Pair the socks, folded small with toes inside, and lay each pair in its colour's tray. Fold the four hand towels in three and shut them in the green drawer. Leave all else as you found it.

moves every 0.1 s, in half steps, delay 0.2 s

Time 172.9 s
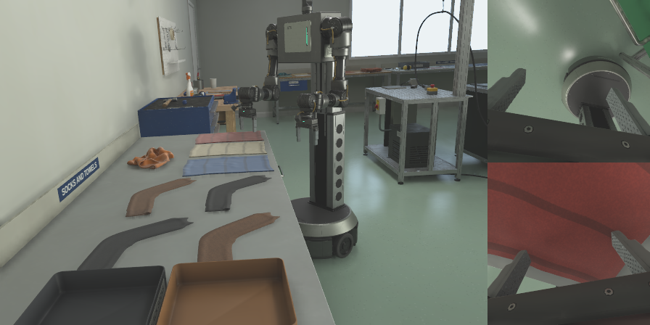C516 R502618836500600500440500580110e541573902 L577624761500600500440500580110e630576817

hold
E509496
E532488
E564475
E597462
E623452
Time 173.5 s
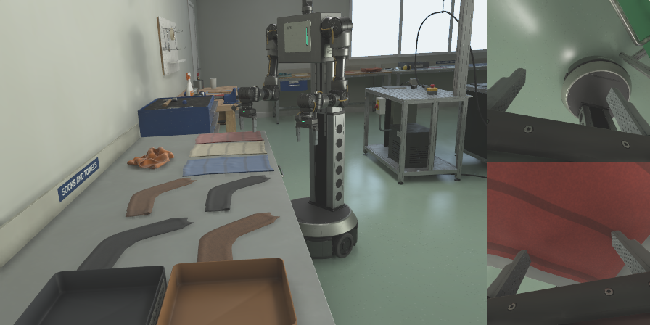C516 R502618836500600500440500580110e541573902 L577624761500600500440500580110e630576817

E637447
E636447
E621453
E594463
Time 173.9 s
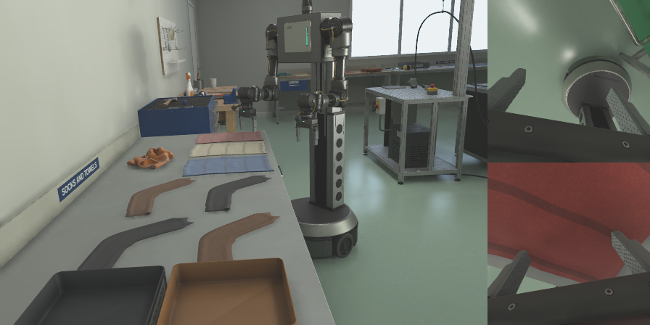C516 R502618836500600500440500580110e541573902 L577624761500600500440500580110e630576817

E559477
hold
hold
hold
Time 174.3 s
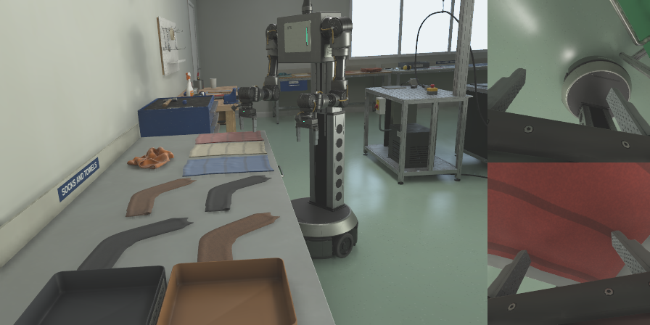C516 R502618836500600500440500580110e541573902 L577624761500600500440500580110e630576817

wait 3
E499500
E490500
E471500
E446500
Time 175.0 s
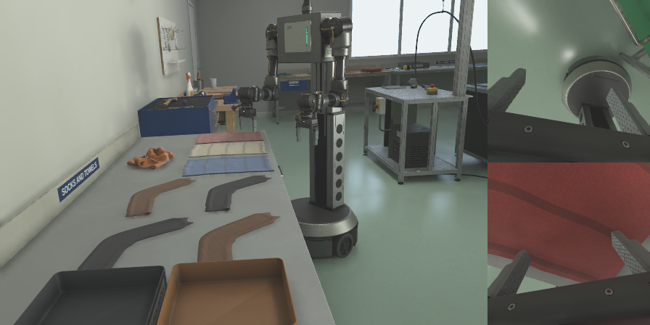C516 R502618836500600500440500580110e541573902 L577624761500600500440500580110e630576817

E419500
E393500
E370500
E352500
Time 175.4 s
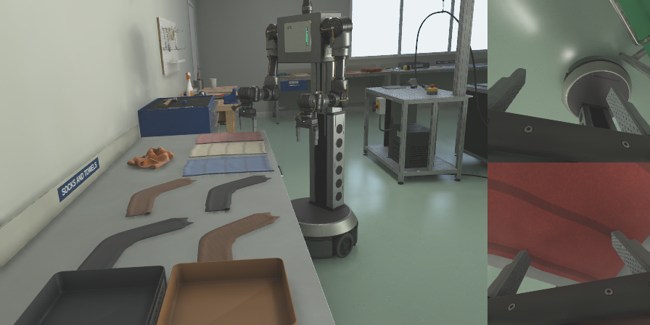C516 R502618836500600500440500580110e541573902 L577624761500600500440500580110e630576817

E338500
E328500
E325500
E327500
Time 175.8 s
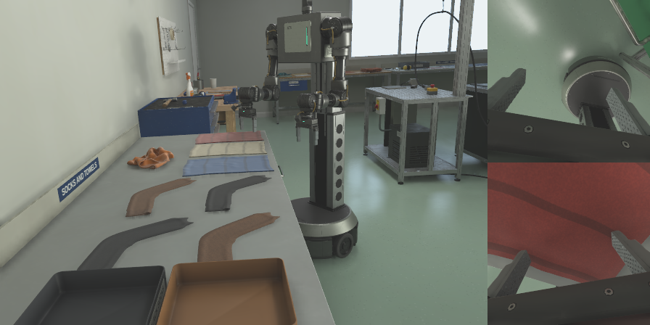C516 R502618836500600500440500580110e541573902 L577624761500600500440500580110e630576817

E335500
E349500
E366500
E388500
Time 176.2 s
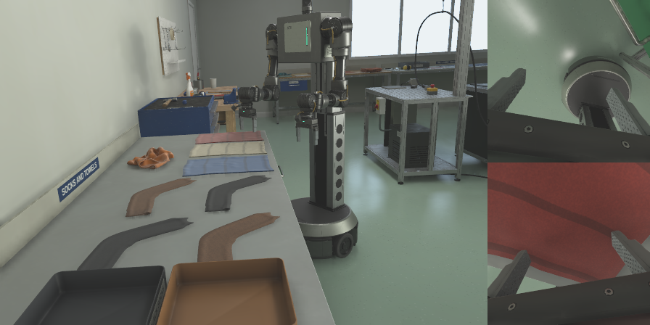C516 R502618836500600500440500580110e541573902 L577624761500600500440500580110e630576817

E414500
E443500
hold
hold
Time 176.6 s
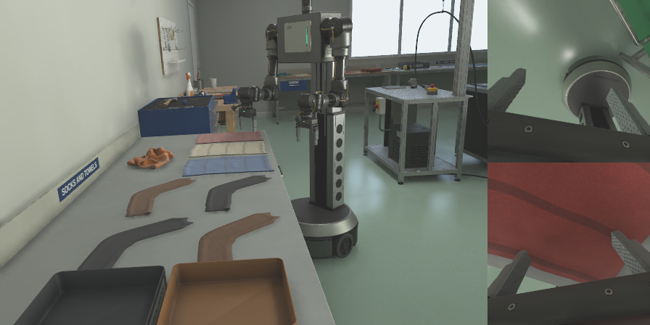C516 R502618836500600500440500580110e541573902 L577624761500600500440500580110e630576817

hold
hold
hold
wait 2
E505502
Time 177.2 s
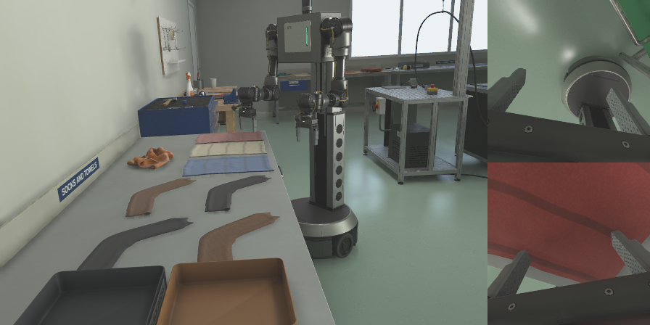C516 R502618836500600500440500580110e541573902 L577624761500600500440500580110e630576817

E523508
E551517
E584528
E613538
E637546
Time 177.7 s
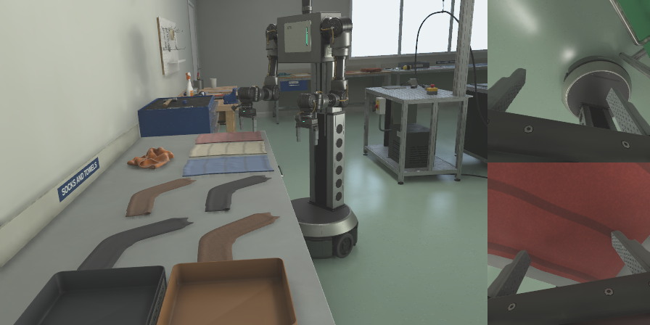C516 R502618836500600500440500580110e541573902 L577624761500600500440500580110e630576817

E651550
E656552
E651550
E636545
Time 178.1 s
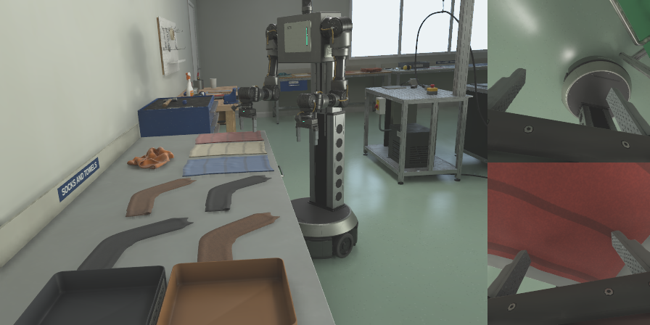C516 R502618836500600500440500580110e541573902 L577624761500600500440500580110e630576817

E612537
E580527
E546516
hold
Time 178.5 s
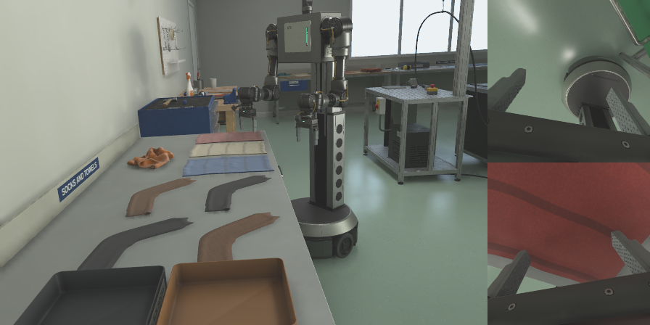C516 R502618836500600500440500580110e541573902 L577624761500600500440500580110e630576817

hold
hold
hold
hold
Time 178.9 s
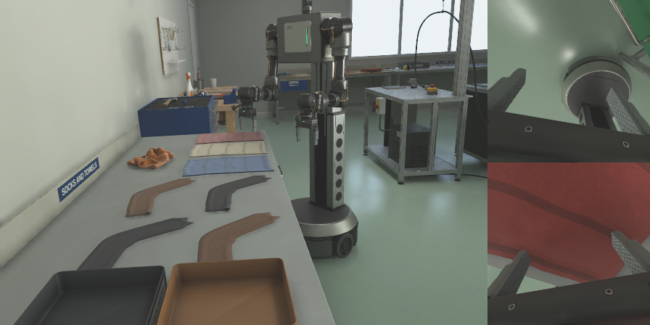C516 R502618836500600500440500580110e541573902 L577624761500600500440500580110e630576817

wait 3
Le509500492
hold
hold
Re489500504
hold
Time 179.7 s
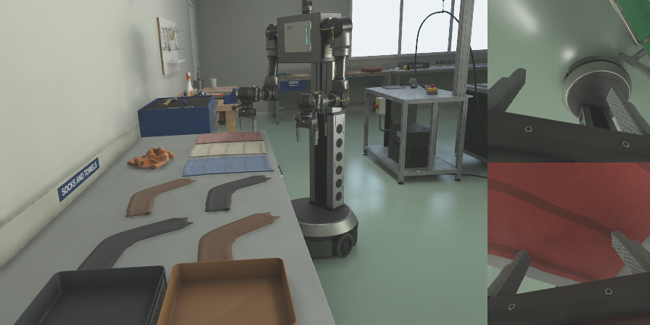C516 R502618836500600500440500580110e541573902 L577624761500600500440500580110e631576816

Re484498505
R491488508496500505500 L498492496496500505500
R476466519492500511500 L496478489492500511500e510500510
R466452529487500518500 L495466484487500518500
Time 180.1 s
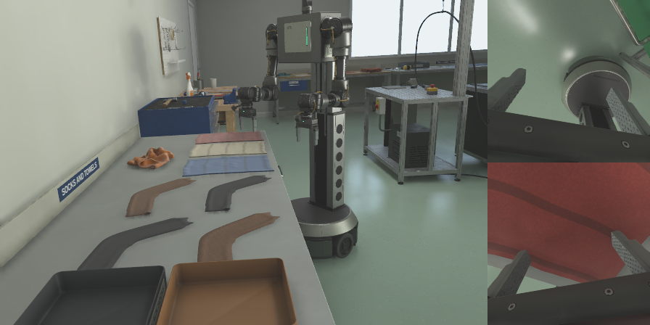C516 R502618836500600500440500580110e539573903 L577624761500600500440500580110e631576816

R461448536486500519500 L494462481486500519500
R462456541486500519500 L494464481484500521500
R459464544486500519500 L496466479486500519500
R458472546487500518500 L496470479488500516500
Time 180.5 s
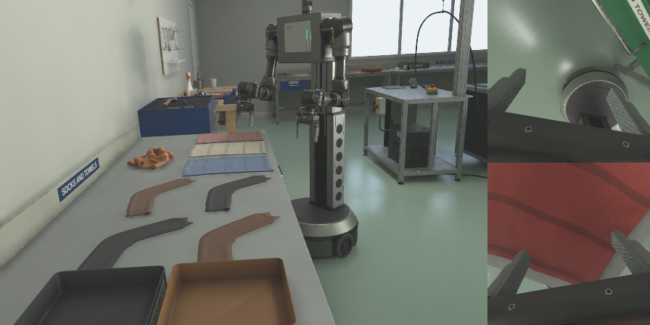C516 R496610841490599492440500580110e536574912 L576618758489599493440500580110e632576820

R460480550490500513500 L497470478489500512500
R462486554496500509500 L500472477491500508500
R461486558497500508500 L504474475495500506500
R459488562495500506500 L505474476495498506500
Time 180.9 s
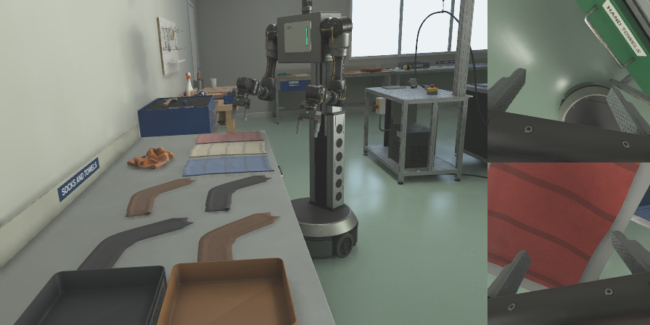C516 R489604849479596484440501580110e537575923 L575613755479597485440499580110e628576827

R459490564495500506500 L505474476495498506500e482498497
R459490567495500506500 L506476475495500506500
R459490572497500508500 L506478475495500506500
R459494574497502508500 L508480473495500506500
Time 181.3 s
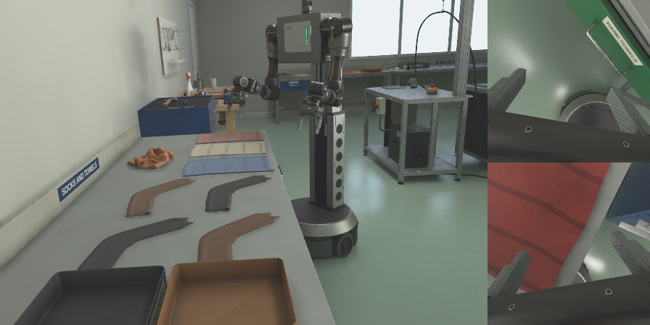C516 R480601863474595480440501580110e544575927 L576606749473594480440500580110e623575827

R457494578496502509500 L510478473494500505500e480498490
R457496583495502506500e531500443 L510480473495500506500e485500484
R456496585497500508500e512496431 L513482470495500506500e487500480
R465498569498500506500e499494444 L509488474e486498485
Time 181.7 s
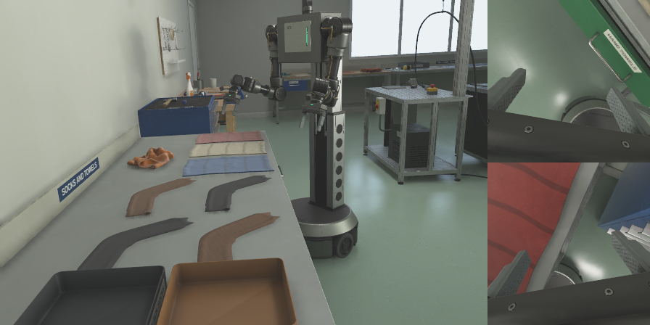C516 R471600878469592476440500580110e554576920 L577602744469592477440500580110e617574827

R481500536
L502498497
hold
hold
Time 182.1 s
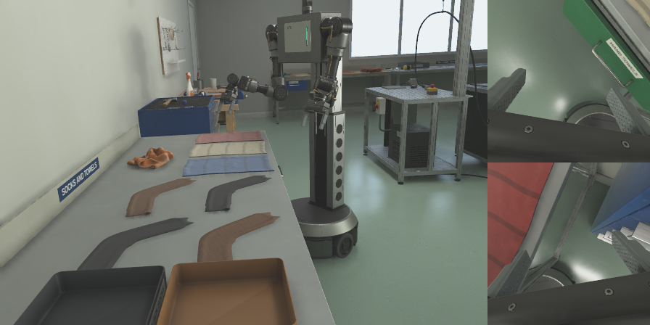C516 R465599891466590474439500580110e555575908 L579599739466591475440499580110e614574824

hold
Le510502497
Le519504492
L500500500e521504488
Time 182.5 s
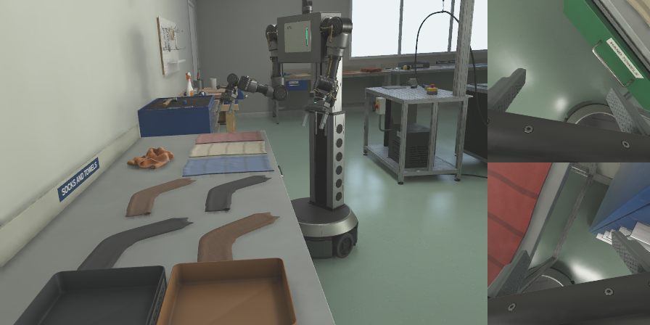C516 R465599891466591475440500580110e555575910 L579599739466591475440500580110e614574823

R502500501 Le514502491
hold
hold
hold
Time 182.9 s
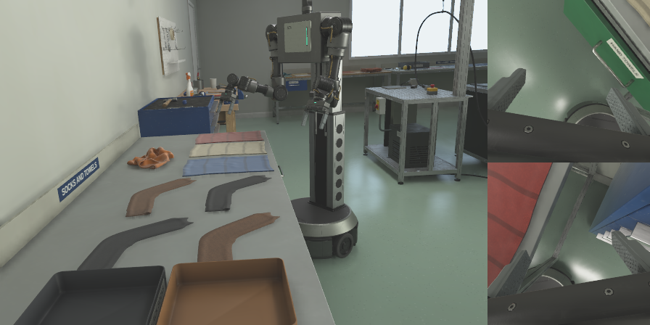C516 R465599891466591475440500580110e555575910 L579599739466591475440500580110e618575821

B500500501
B498500507
B495500517
B493500529
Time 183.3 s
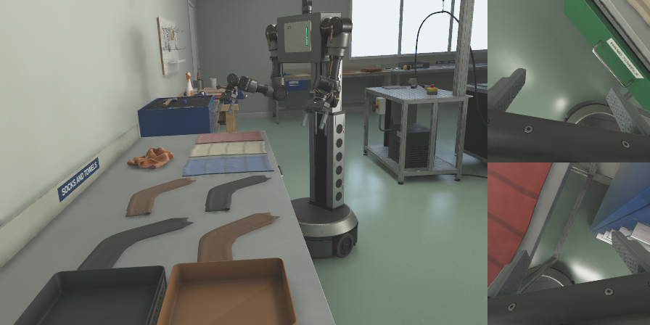C516 R465599891466591475440500580110e555575909 L579599739466591475440500580110e618575821

R504498498 L504500501499500502500 B491500538
B488499547
B485499555
R500500500 L503498500 B484499561
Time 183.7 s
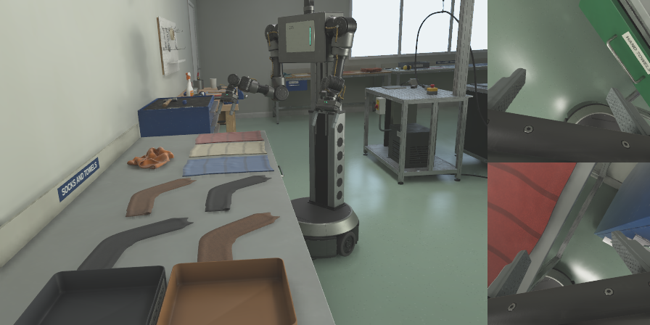C516 R467599882468591472434500575110e555575907 L592599739468591472434500575110e624575824

B483499567
R500498497 B481499573
L501500502 B480499577
L501500502500498500500 B479498580
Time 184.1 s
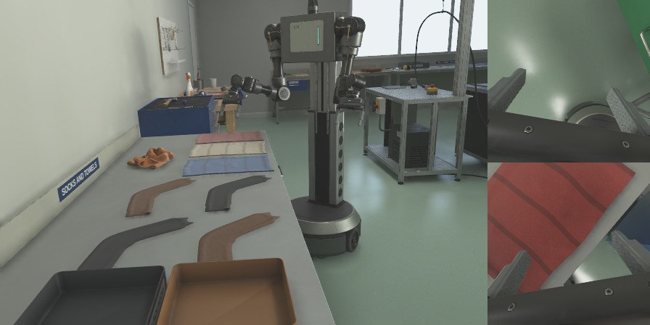C516 R476599858475591466420500559110e557575902 L628599745474591466420500560110e639575833

B479498582
R501500502 B480498578
B480498578
B480498575
